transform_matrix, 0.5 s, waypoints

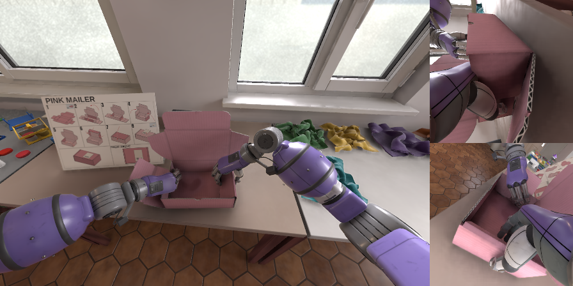R 460 -47 844, -1 0 -100, 2 100 0, 40, tips 15 20 125, 21 74 125, 4 75 125, -12 75 121. L 488 166 828, 80 1 -60, -4 100 -3, 0, tips 12 -41 123, 21 -52 125, 4 -53 124, -12 -53 121. Base. Head 0 43. Camera 172 0 1307, 73 0 -68, 0 -100 0
right matrix: -1.000 0.021 -0.007 0.460 0.021 1.000 -0.003 -0.047 0.007 -0.003 -1.000 0.844; gripper: 0.040; thumb: 0.015 0.020 0.125; index: 0.021 0.074 0.125; middle: 0.004 0.075 0.125; ring: -0.012 0.075 0.121
left matrix: -0.598 -0.036 0.801 0.488 -0.046 0.999 0.011 0.166 -0.800 -0.031 -0.599 0.828; gripper: 0.000; thumb: 0.012 -0.041 0.123; index: 0.021 -0.052 0.125; middle: 0.004 -0.053 0.124; ring: -0.012 -0.053 0.121
base: 0.000 0.000 0.000
head: 0.002 0.752

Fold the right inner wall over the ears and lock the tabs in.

right matrix: -1.000 0.021 -0.007 0.459 0.021 0.998 -0.061 -0.056 0.005 -0.061 -0.998 0.828; gripper: 0.028; thumb: 0.015 0.028 0.124; index: 0.021 0.070 0.125; middle: 0.004 0.072 0.125; ring: -0.012 0.069 0.121
left matrix: -0.593 -0.038 0.804 0.487 -0.046 0.999 0.013 0.169 -0.804 -0.029 -0.594 0.820; thumb: 0.019 -0.071 0.107; index: 0.019 -0.036 0.116; middle: 0.005 -0.044 0.121; ring: -0.011 -0.048 0.120
